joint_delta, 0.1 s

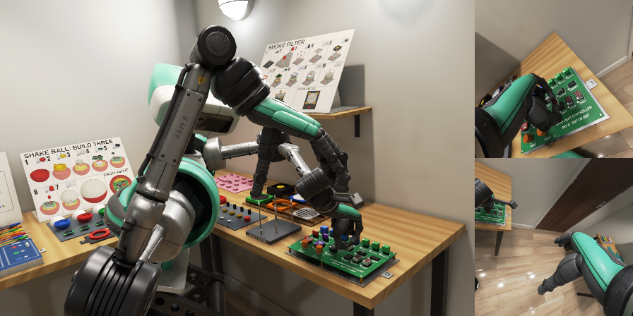R joints -46 77 126 117 104 -114 17, 300 -434 327, 0 -1 -100, 100 0 0, 96, tips 15 -12 123, 21 106 124, 4 106 125, -13 107 122, -28 104 102. L joints 114 -7 -97 85 67 -105 124, 494 -120 51, 3 2 -100, -82 -57 -4, 6, tips 19 -31 107, 18 -61 108, 7 -44 64, -10 -42 57, -22 -41 52. Torso joints 137. Base. Camera 190 -928 486, 5 98 -21, 99 -7 -9

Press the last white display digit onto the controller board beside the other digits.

R500500500500500500501500 L490502503504489497501494t500497498i501505498m500500500r500500500l500500500 B500500500
